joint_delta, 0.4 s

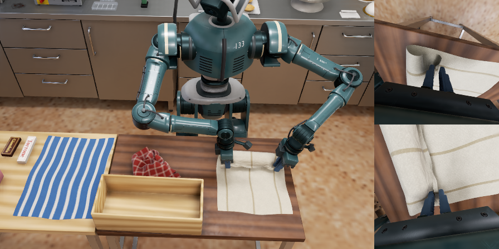R joints 69 18 -94 101 -112 76 1, 376 19 34, 1 14 -99, 99 -10 0, 13. L joints 68 59 -92 108 -95 64 -50, 400 217 33, -4 -27 -96, 99 -11 -1, 13. Torso joints 471. Base. Camera 1245 -200 1171, -69 4 -72, 5 100 1

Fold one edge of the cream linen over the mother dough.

R512498512475521504475529 L514480511469519520486529 B500500500
